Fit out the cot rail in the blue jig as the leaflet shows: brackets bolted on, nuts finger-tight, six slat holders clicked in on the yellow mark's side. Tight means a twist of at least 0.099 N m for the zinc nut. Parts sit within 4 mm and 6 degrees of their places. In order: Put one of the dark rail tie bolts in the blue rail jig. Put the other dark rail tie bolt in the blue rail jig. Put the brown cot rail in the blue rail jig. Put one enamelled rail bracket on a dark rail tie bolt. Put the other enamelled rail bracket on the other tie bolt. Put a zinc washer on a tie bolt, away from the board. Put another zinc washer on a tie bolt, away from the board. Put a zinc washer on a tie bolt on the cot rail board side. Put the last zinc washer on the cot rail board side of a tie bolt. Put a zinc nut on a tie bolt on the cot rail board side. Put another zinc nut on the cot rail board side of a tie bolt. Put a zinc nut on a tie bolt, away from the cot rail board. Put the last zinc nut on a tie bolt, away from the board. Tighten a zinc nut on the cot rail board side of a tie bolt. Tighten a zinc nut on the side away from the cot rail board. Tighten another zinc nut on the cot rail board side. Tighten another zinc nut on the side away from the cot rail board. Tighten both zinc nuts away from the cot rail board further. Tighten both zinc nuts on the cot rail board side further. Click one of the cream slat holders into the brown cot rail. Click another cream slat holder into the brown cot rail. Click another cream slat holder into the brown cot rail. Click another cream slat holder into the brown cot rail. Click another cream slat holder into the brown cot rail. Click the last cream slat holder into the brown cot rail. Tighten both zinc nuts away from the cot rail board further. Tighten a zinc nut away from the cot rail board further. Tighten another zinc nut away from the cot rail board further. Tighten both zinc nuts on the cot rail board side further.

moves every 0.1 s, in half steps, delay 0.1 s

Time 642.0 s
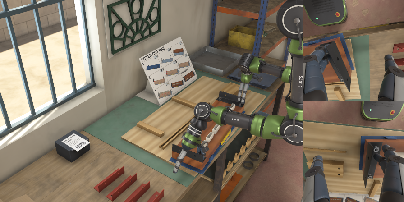C533 R624732626500600500453500412126t500414641i512575646m488558648e680666553 L536737499502600501418502443126t500586640i512441647m488442648e620665462

L494500515499532506500
hold
L500498502
hold
hold
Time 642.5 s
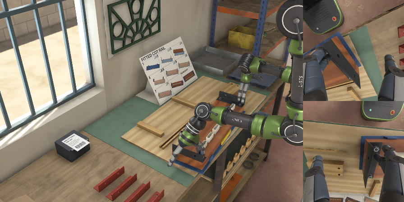C533 R624732626500600500453500412126t500414641i512575646m488558648e680666553 L534737502501600500407501463126t500586640i512440647m488442648e620665462

hold
hold
Li500496501m500498498
Li500499502m500498496
Li500502503m500497496
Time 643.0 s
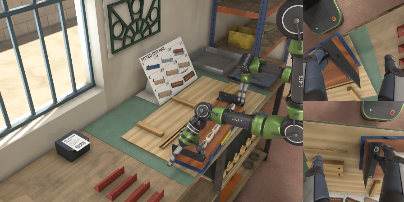C533 R624732626500600500453500412126t500414641i512575646m488558648e680666553 L534737502501600500407500463126t500586640i512440647m488441648e620664462

Li500501502m500497496
Li500498502m500499500
Li500494500m500501502
Li500489498m500501503
Li500480493m500502503
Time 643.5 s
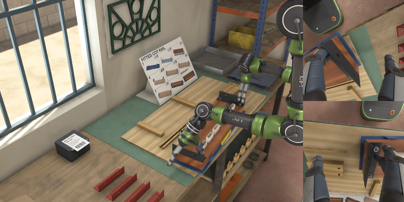C533 R624732626500600500453500412126t500414641i512575646m488558648e680666553 L534736502501600500407501463126t500586640i512440651m488439644e620664462

Li500475490m500503504
Li500475490m500504504
Li500475489m500504503
L508502503i500475488m500503500
Li500493496m500500497
